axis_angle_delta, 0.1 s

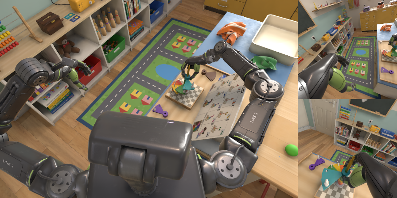R 568 -237 933, -26 26 -93, 64 77 3, 22, tips 15 27 124, 24 64 125, 6 64 125, -10 43 56, -22 42 51. L 425 217 1147, 0 -34 -94, -100 0 -1, 63, tips 15 -8 125, 24 -86 126, 6 -86 125, -10 -40 66, -21 -39 59. Base. Camera -59 -35 1713, 54 1 -84, -7 -100 -6

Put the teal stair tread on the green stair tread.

right position: 0.0 0.0 -0.5; rotation: -0.07 0.01 1.00 1.0; gripper: 0.7; thumb: 0.1 1.1 -0.2; index: -0.1 -0.6 -0.2; middle: 0.0 -0.5 -0.2; ring: 0.0 0.0 0.0; little: 0.0 0.0 0.0
left position: 0.0 0.0 0.0; gripper: 6.3; thumb: 0.0 0.1 0.0; index: 0.0 0.0 0.0; middle: 0.0 0.0 0.0; ring: 0.0 0.0 0.0; little: 0.0 0.0 0.0
base: 0.0 0.0 0.0
